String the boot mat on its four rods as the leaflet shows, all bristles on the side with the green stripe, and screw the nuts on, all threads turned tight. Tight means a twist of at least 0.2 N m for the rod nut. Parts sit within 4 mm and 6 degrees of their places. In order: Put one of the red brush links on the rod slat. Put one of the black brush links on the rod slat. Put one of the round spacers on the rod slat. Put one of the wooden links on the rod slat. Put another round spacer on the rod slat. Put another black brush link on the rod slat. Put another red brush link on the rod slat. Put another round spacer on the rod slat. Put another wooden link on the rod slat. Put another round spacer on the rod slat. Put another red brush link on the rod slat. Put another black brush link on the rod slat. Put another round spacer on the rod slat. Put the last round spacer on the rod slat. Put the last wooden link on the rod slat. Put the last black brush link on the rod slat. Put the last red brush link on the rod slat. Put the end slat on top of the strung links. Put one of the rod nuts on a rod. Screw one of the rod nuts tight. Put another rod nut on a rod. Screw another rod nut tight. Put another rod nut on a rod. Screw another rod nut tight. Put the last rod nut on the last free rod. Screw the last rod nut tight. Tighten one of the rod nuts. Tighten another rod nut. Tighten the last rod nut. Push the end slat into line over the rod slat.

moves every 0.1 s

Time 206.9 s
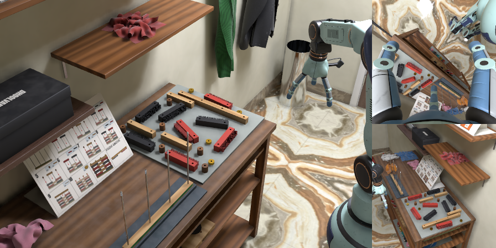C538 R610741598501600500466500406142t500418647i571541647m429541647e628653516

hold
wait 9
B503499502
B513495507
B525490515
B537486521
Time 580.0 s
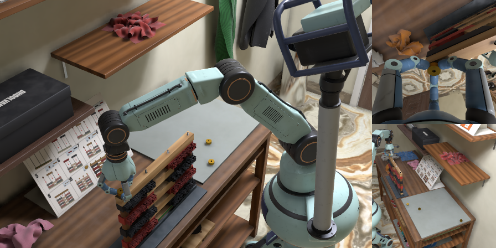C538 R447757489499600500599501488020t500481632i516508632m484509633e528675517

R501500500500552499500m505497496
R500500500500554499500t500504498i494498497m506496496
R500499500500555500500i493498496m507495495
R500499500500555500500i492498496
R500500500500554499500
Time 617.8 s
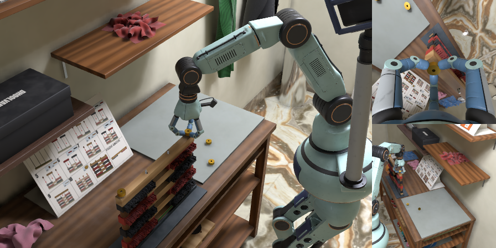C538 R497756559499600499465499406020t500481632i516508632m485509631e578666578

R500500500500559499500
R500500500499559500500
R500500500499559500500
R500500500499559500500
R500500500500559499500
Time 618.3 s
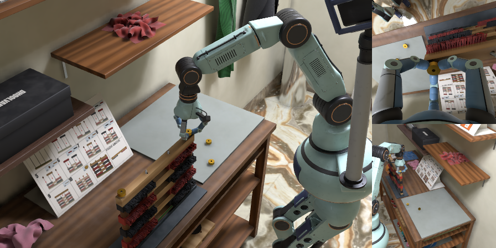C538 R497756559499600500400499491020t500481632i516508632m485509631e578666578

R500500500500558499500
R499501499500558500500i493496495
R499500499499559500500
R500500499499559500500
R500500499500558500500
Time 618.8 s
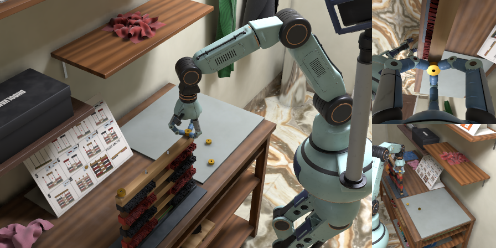C538 R497756559499600500439500579020t500481632i515508632m484509632e578666578

R499500499500558500500
R499500499499559500500
R500500499499558499500
R500500499500558499500t500503499i495497497m505497498
R500501500500559500500t500501499i498499499m502499499
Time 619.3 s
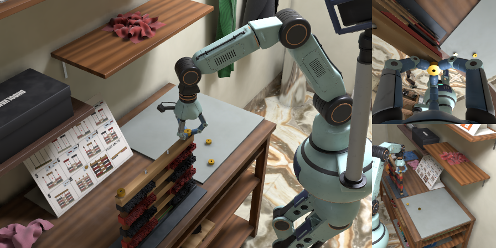C538 R497756559500600500554500584020t500482632i516508632m485509632e578666578

R500501500500556500500t500499500i501500500m499500500
R500500500500534500500t500497500i502502500m497501500
R500501500500507500500t500496500i503502500m496502500
R500501500500478500500
R500500500500456500500i502501500
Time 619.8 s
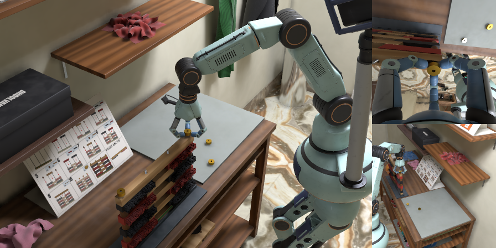C538 R497757559500600500586500551027t500478632i519510632m482510632e578666578

R500500499501447500500i501501500
R500500499501445500500m499501501
R500500500500446500500i501501501
R500500500500446500500
R500500500500445500500
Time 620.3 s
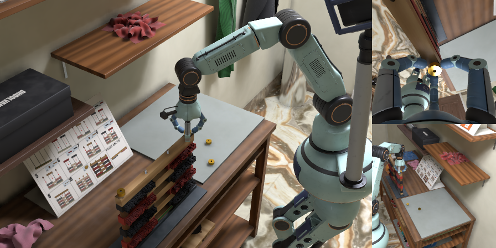C538 R497757559500600501503499600030t500476632i520511632m480512632e578666578

R500500500500445500500t500500501
R499500500500445501500
R500500500500446501500
R500500500500446500500
R500500500500445500500
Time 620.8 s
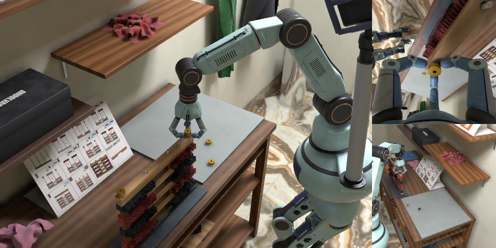C538 R497757559499600500410499543031t500476633i521511633m480512633e578666578

R500500500500446500500
R500500500501445500500
R500500500501446501500
R500500500500445501500
R500500500500445500500
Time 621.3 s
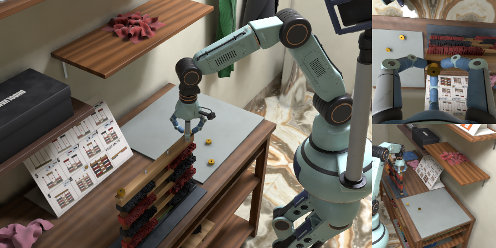C538 R497757559499600500417499444031t500476633i521511633m480512633e578666578

R500500500500446500500
R500500500500445500500
R500500500501446500500
R500500500501446501500
R500500500500446501500
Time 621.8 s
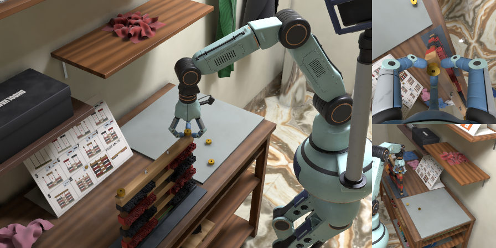C538 R497757559500600500496500400031t500476633i521511633m480512633e578666578

R500500500500446500500
R500500500500446500500
R500500500500445500500
R500500500500445501500
R500500500500446501500
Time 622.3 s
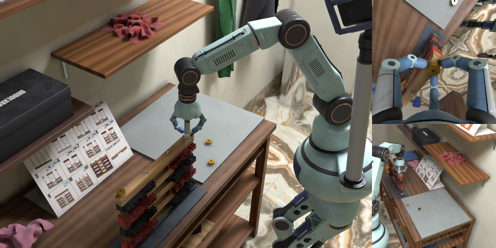C538 R497757559501600499589499455031t500476633i521511633m480512633e577666578

R500500500501449501500
R500500500501469500500
R500500500500489500500
hold
hold
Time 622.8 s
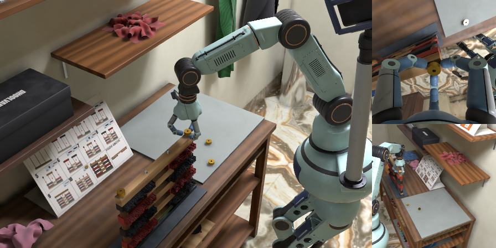C538 R497757559500600500600500503031t500476633i521511633m480512633e577666578

Rt500505500i495498500m504497500
hold
Rt500505500i495498500m504497500
Rt500501500i500500499m505498500
Rt500499499i500500499m505498500
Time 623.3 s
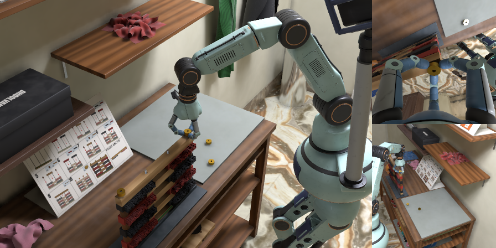C538 R497757559500600500600500503022t500480633i518511633m485509633e577666578

Rt500500499i497498499m502499499
Rt500503498i494496497m503498497
Rt500505497i493495496m504498496
R500500500500504500500t500504498
R500500500500523500500m504498497
R500500500500543500500i495496497
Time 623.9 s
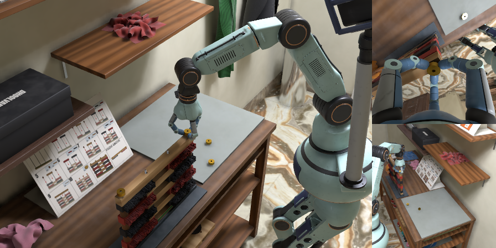C538 R497757559500600500598500478020t500481632i516509632m486509632e578666578

R500500500500553499500i494497497m504497497
R500500500500555499500t500504498i493497497m504496497
R500500500500555500500t500505497i493497496m505495496
R500500500499554500500i493496496m506495496
R500500500499555500500
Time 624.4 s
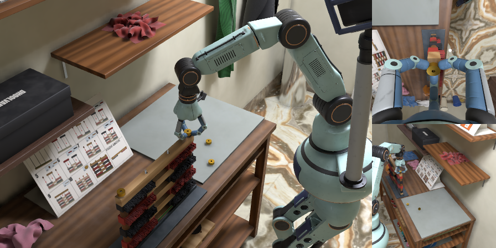C538 R497757559500600499531499405020t500481632i516509632m485508632e578666578

R500500501500555499500
R501500501500554499500
R501500500500555500500
R501500500500554500500
R500500501499554500500
